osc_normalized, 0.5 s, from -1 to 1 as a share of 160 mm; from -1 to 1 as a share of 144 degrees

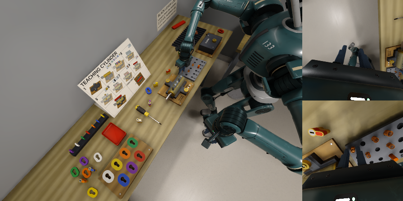R 434 -91 38, 0 0 -100, -71 -70 0, 21. L 351 421 216, 0 0 -100, 50 -86 0, 36. Base. Camera 556 572 823, 9 -46 -88, -100 -7 -7

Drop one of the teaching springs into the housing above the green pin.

[-0.001, -0.001, -0.007, 0.003, 0.000, 0.000, 0.99, 0.000, 0.000, 0.000, 0.000, 0.000, 0.000, 0.34, 0.000, 0.000, 0.000]
